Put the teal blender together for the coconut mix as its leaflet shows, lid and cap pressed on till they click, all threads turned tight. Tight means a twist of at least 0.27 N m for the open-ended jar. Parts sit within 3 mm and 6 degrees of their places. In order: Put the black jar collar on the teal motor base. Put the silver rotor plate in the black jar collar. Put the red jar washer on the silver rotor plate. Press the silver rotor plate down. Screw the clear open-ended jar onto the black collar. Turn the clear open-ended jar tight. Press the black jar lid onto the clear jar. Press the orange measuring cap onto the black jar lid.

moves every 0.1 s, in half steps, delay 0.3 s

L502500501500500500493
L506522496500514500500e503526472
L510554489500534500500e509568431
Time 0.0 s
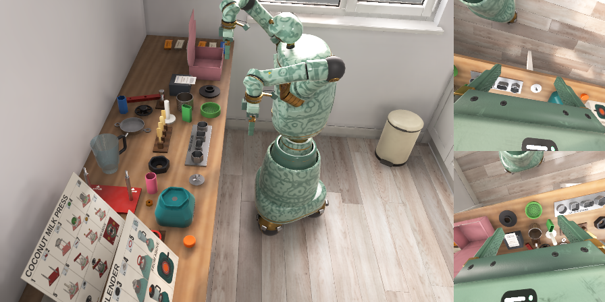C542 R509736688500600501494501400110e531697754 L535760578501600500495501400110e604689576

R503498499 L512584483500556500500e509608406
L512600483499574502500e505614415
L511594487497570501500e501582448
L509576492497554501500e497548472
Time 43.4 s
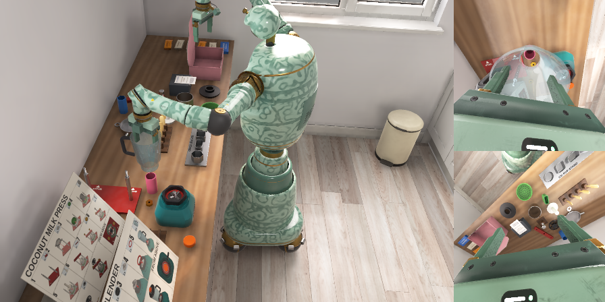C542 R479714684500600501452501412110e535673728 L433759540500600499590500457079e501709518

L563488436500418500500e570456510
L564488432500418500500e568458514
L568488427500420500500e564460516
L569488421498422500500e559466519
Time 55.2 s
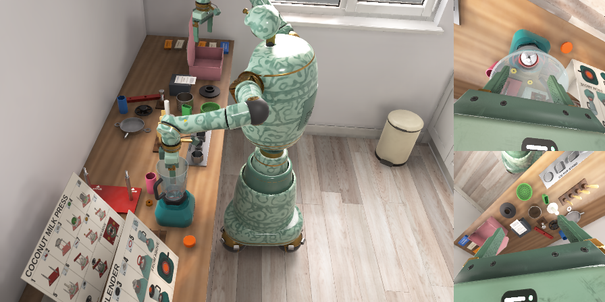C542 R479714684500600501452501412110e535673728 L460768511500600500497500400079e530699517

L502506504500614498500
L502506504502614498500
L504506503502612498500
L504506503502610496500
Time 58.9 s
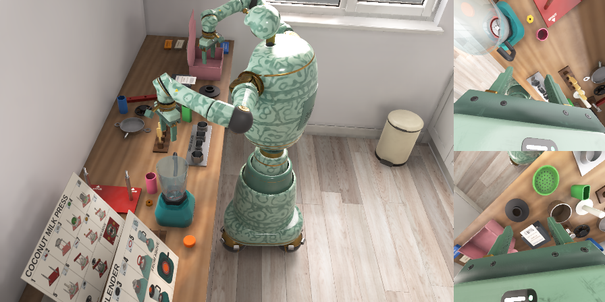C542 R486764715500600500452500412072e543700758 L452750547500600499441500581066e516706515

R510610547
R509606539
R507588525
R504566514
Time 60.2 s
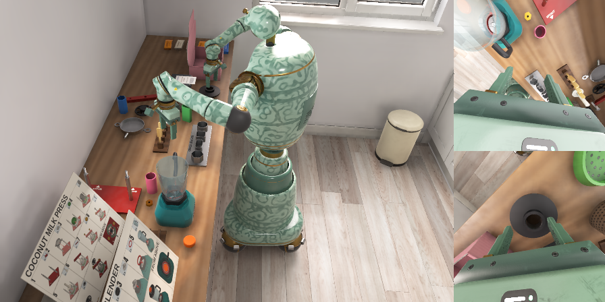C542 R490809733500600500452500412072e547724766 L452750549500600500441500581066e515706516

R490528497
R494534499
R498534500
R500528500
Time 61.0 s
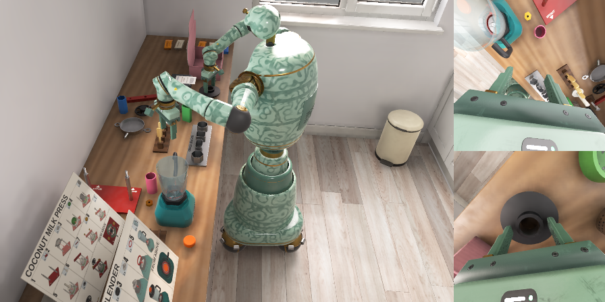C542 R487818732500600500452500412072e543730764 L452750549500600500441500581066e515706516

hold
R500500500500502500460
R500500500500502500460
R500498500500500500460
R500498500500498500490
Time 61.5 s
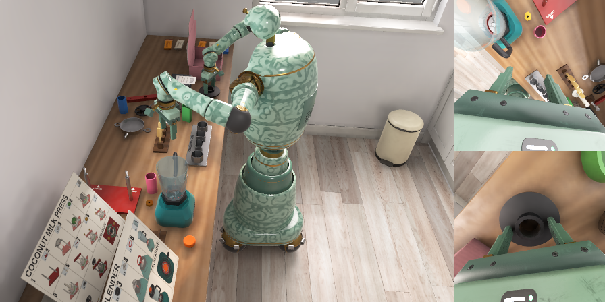C542 R487819732500600500452500412072e543731764 L452750549500600500441500581066e515706516

R500492500500500500490
R500478500500500500490
R500448500
R500412498
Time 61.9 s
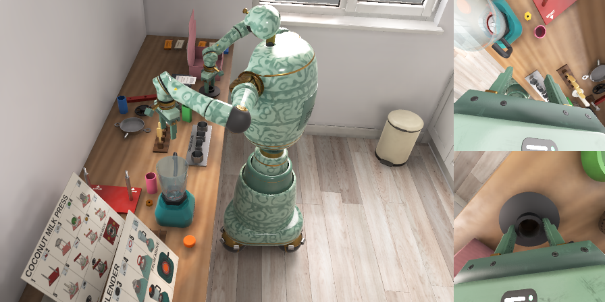C542 R487819732500600500452500412054e543731764 L452750549500600500441500581066e515706516

R495384493
R488372487
R481368478498500500500
R472370471
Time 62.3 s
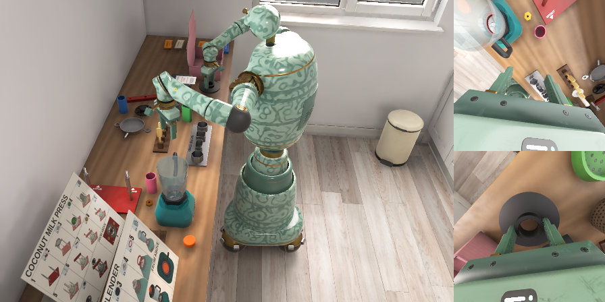C542 R486808732500600500452500412054e545725765 L452750549500600500441500581066e515706516

R461376462
R452384453
R443392444
R434402435
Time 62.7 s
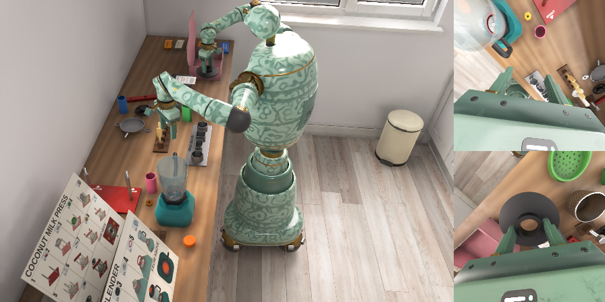C542 R482781728500600500452500412054e545710763 L452750549500600500441500581066e515706516

R429412432
R430420434
R439432443
R453448457
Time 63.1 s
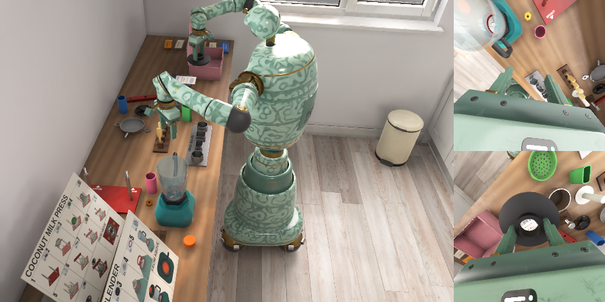C542 R470758717500600500452500412054e534698751 L452750549500600500441500581066e515706516

R471468475
R489484489
hold
hold
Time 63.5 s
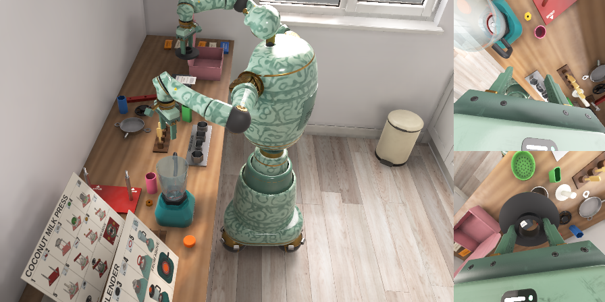C542 R457744705500600500452500412054e524692734 L452750549500600500441500581066e515706516

hold
hold
hold
B499503505
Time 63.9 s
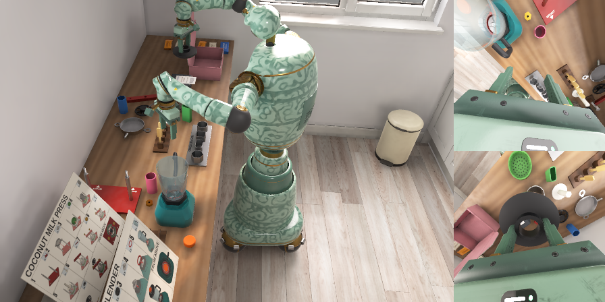C542 R456742703500600500452500412054e523691732 L452750549500600500441500581066e515706516

B498508514
B496514525
B495520535
B493525544
B492530552
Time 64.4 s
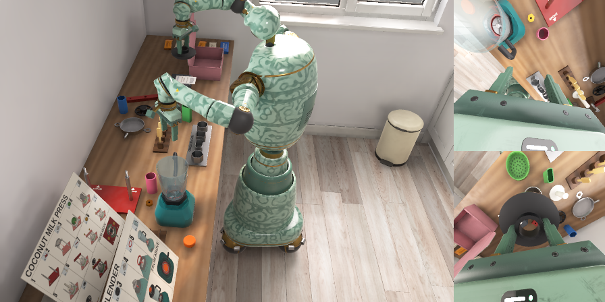C542 R454742699500600500454499411054e521691730 L454749544500600500439500579066e517706513

B490534560
B489537566
B487540571
B487542575
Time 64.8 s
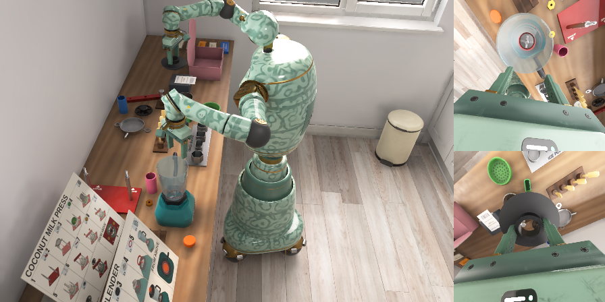C542 R443742671500600500467500406054e507691712 L465750517500600500429500570066e530706497

B486544577
B486544578
B486543577
B487542575
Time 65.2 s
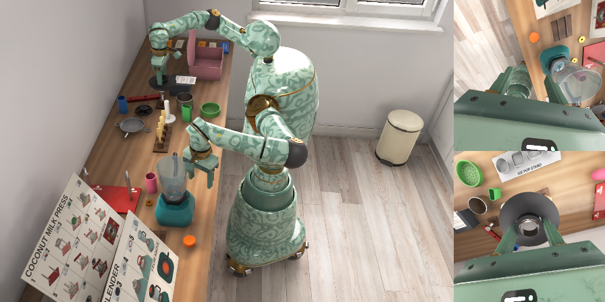C542 R436742625500600500488500401054e489691680 L490750480500600500415500553066e557706475

B488540572
B489538567
B490535561
B491531554
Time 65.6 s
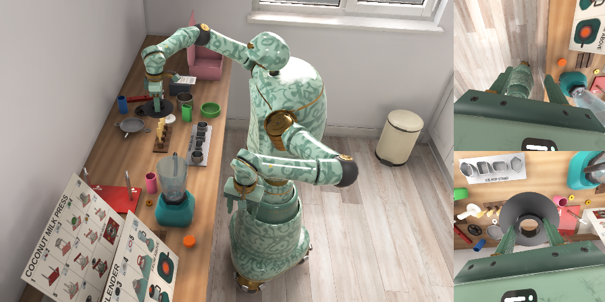C542 R440742570500600500513500401054e477691633 L528750443500600500405500530066e599706454

B492526546
B494520536
B496515526
B498509516
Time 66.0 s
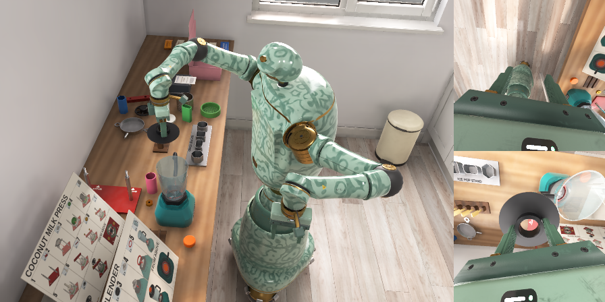C542 R449742539500600500528500404054e476691609 L555750427500600500401500516066e620706449

hold
hold
hold
hold
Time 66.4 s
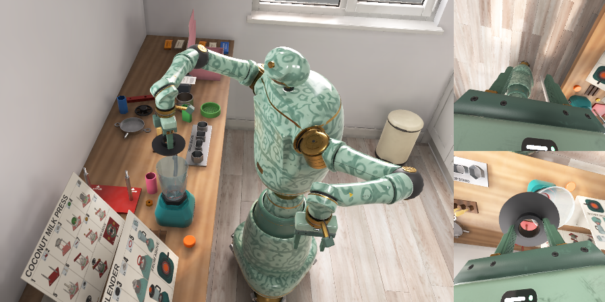C542 R454742525500600500534500406054e477691595 L568750421500600500400500509066e634706447

hold
R481506483500518500500
R460514467500534500500
R457516461500534500500
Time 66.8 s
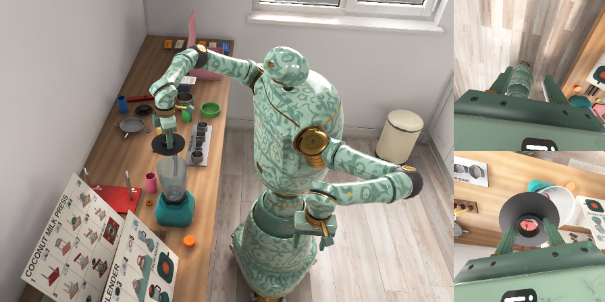C542 R454742526500600500534500406054e477691595 L568750421500600500400500509066e634706447

R466512469500526500500
R481504483499516501500
R490502493500508503500
R494500497
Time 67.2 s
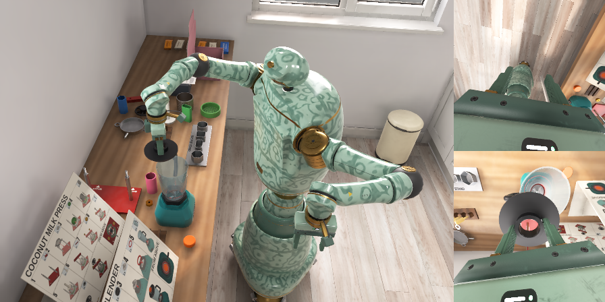C542 R447745519501600500514500401054e478695586 L568750421500600500400500509066e634706447

hold
hold
hold
hold
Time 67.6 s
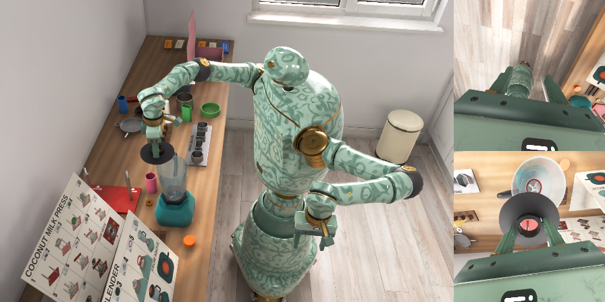C542 R444746518500600500509500400054e480697581 L568750421500600500400500509066e634706447

hold
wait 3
R519500493
R539504484
R551508476
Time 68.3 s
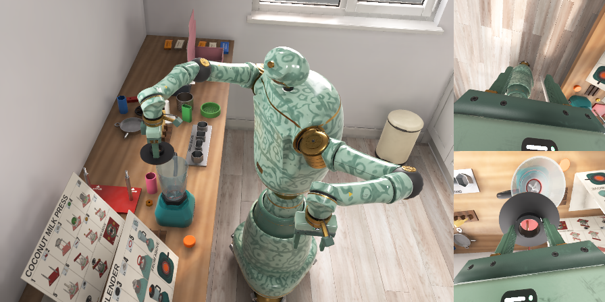C542 R444746518500600500509500400054e480697581 L568750421500600500400500509066e634706447

R554514473
R544518478
R530518487
R517512493
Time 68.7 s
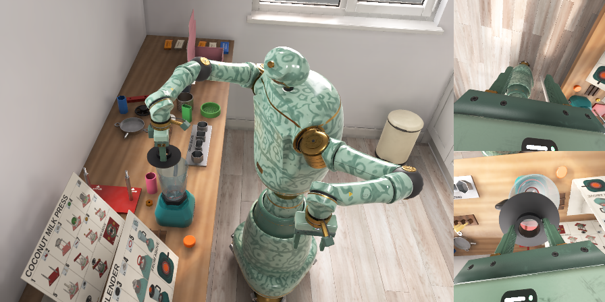C542 R452747514499600500509500400054e480697581 L568750421500600500400500509066e634706447

R507506498
R501504501
R499504501
hold
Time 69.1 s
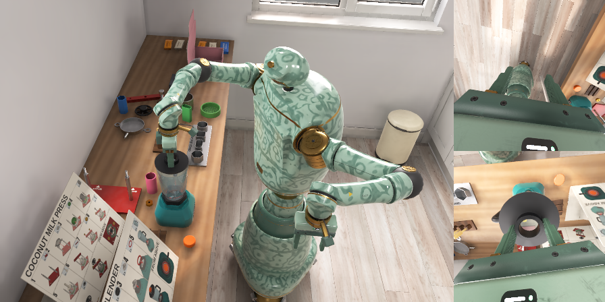C542 R458751511499600500509500400054e480697580 L568750421500600500400500509066e634706447

hold
R501498501
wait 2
R501502501
R501508501
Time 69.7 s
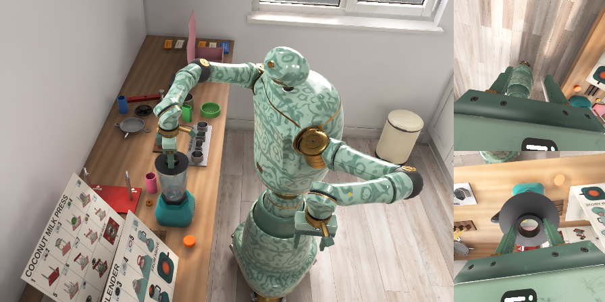C542 R458751511499600500509500400054e480698580 L568750421500600500400500509066e634706447

R500510500
R500510500
R500510500500502500500
R501510501
R501510501
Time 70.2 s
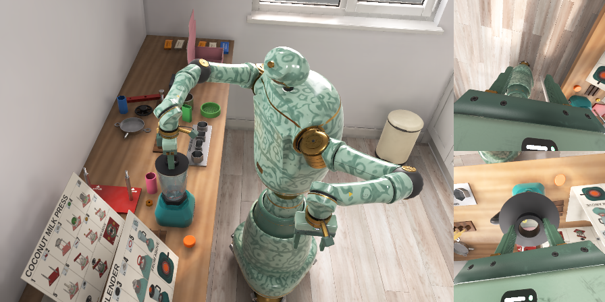C542 R458753511500600500509500400054e479699580 L568750421500600500400500509066e634706447

R500510503
R500514500
R500520500
R500524500
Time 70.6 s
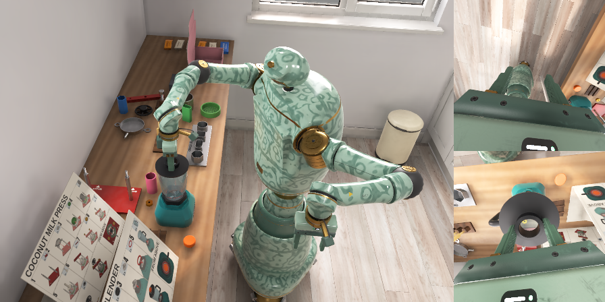C542 R458755511499600500508500400054e479700580 L568750421500600500400500509066e634706447

R499528501
R500532503
R500534503
R499534501
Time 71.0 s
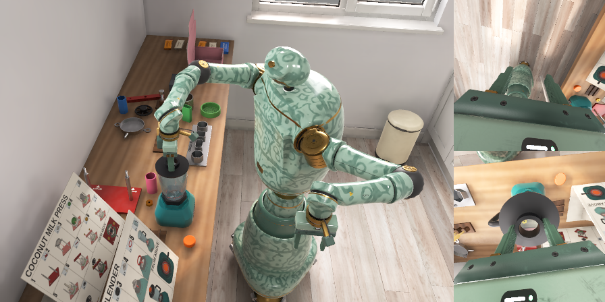C542 R458755511499600500508500400054e479700580 L568750421500600500400500509066e634706447

R497500500500500500500
R499500501500498500500
hold
hold
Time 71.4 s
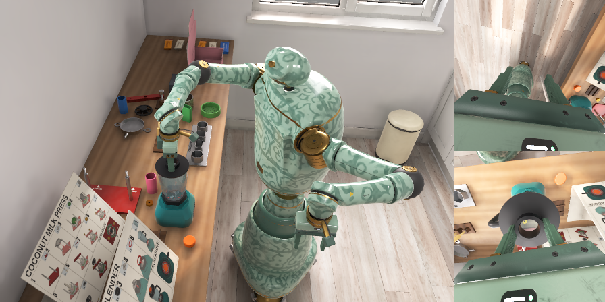C542 R458756511499600500507500400054e479700580 L568750421500600500400500509066e634706447

hold
hold
R499500501501498499500
R500498503
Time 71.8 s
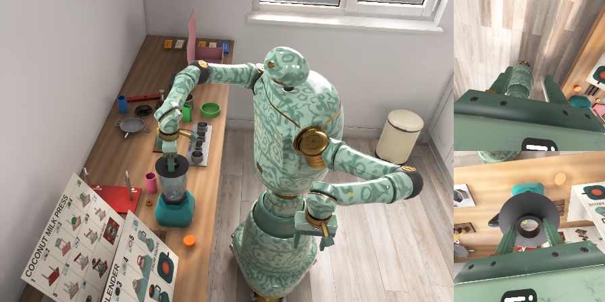C542 R458756511499600500507500400054e479700581 L568750421500600500400500509066e634706447

R500494503
R501494501500498500500
hold
R501494501500498500500 L501500501
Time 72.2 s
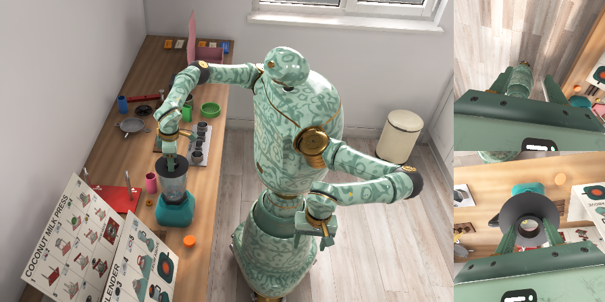C542 R458756511499600500507500400054e479700580 L568750421500600500400500509066e634706447

hold
R501498501500500500500
hold
hold
hold
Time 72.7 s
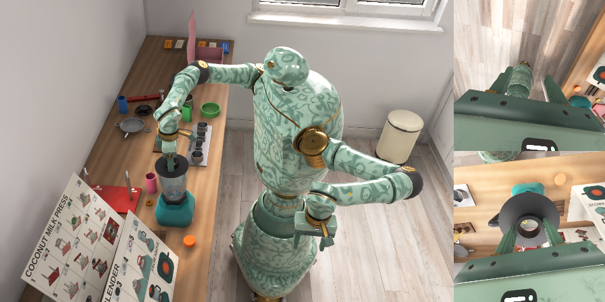C542 R458755511500600500508500400054e479700580 L568750421500600500400500509066e634706447

R501498501500500500518 L501498501500500500496
hold
hold
L500500500
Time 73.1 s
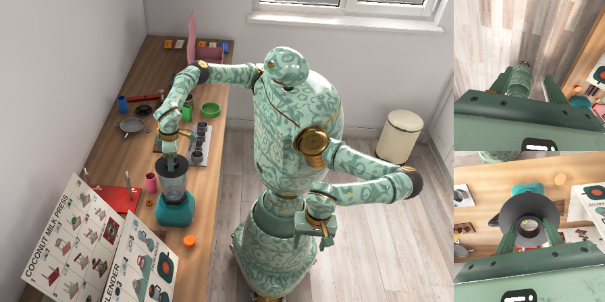C542 R458756511500600500508500400054e479700581 L568750421500600500400500509064e634706447

L499502501
R501484501500498500500 L477510514
R502462504 L449522530
R503450527 L422534545500498500500
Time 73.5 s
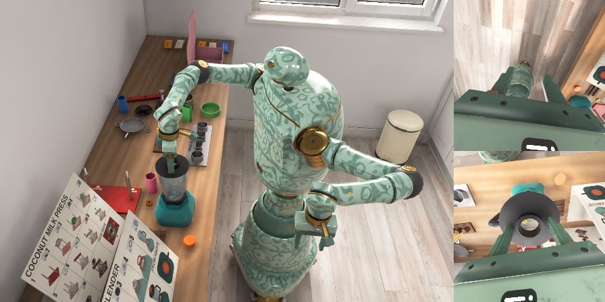C542 R458755511500600500508500400072e479700581 L568750421500600500400500509062e634706447

R506450559 L404542556
R506470592 L394544564501498501500e406556434
R509498613 L392546567501498501500
R511516620501498499500 L392548567501496501500
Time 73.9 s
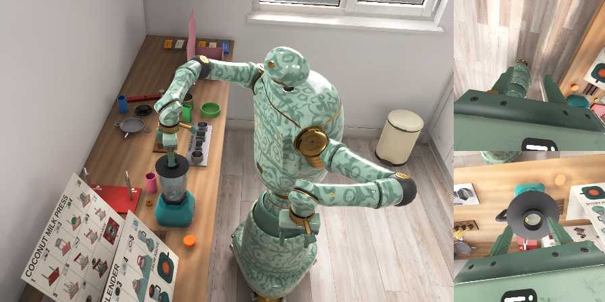C542 R458748515499600500508500400072e479696583 L556755428500600500400500508062e628707441

R511522620 L393550565
R512524615 L392548564501496501500
R511524607 L392546564500496500500
R510520587 L390546565500496500500e369552514
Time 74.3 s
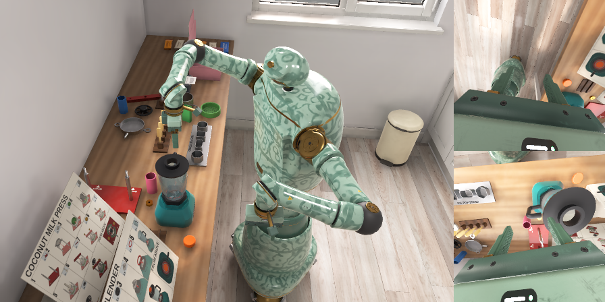C542 R460748541499600500509500400072e473692613 L530767443500600500400500507062e598731426

R506514565 L392548564
R505508537501500499500 L394552564500498500500
L397558561500496500500
L403568558
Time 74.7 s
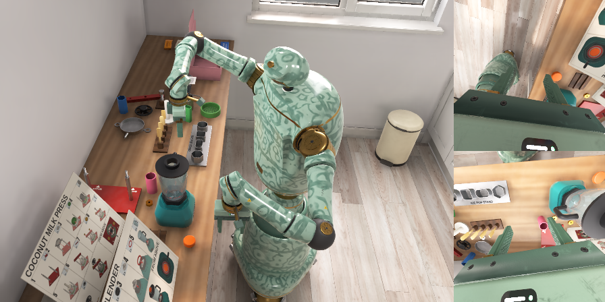C542 R462752558499600500509500400072e473693628 L509775454501600500400501504062e576742427

R501500501 L408578555500498503500
L423590547500498503500e440576573
L440598537e461578573
L463590523499498501500e483566558
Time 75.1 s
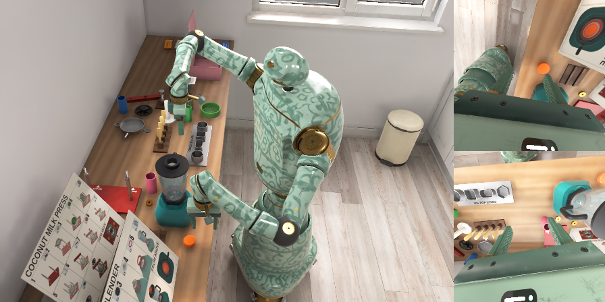C542 R462753561500600500509500400072e473694632 L487788467501600500400501503062e552752437

L484574509499498501500e499550540
L496546502
L500518497
L501504499
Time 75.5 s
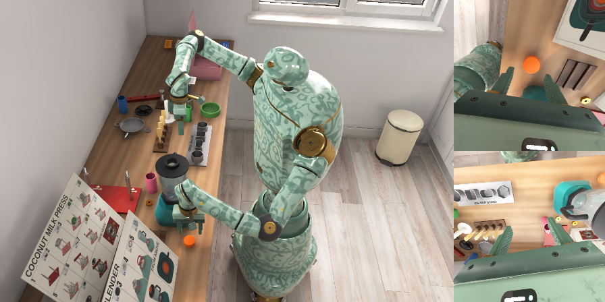C542 R462753561500600500509500400072e473694633 L475807474501600500400501502062e542767451

hold
hold
hold
hold
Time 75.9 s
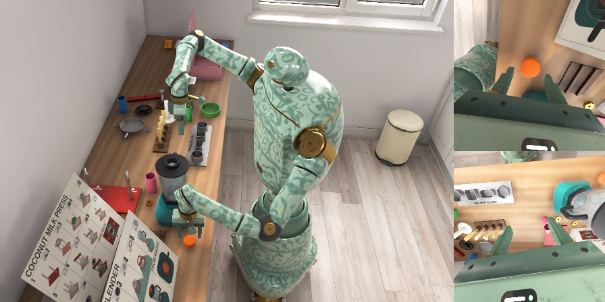C542 R462753561500600500509500400072e473694633 L475811474500600500400500501062e543771454

L498510496
L498520493
L500526494
L501528499
L501524501
L501516501
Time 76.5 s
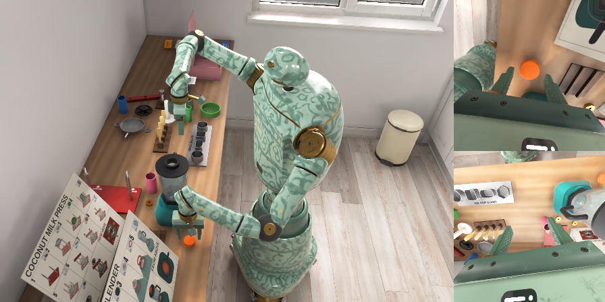C542 R462753561500600500509500400072e473694633 L475813473500600500400500501062e543772455

L500508500
hold
hold
hold
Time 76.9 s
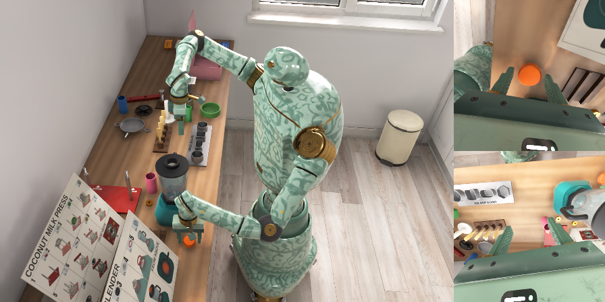C542 R462753561500600500509500400072e473694633 L475818473500600500400500501062e544774456

L501498501500500500460
L501498501500500500460
L500500500500500500460
L501500499500500500490
L500492500500500500490
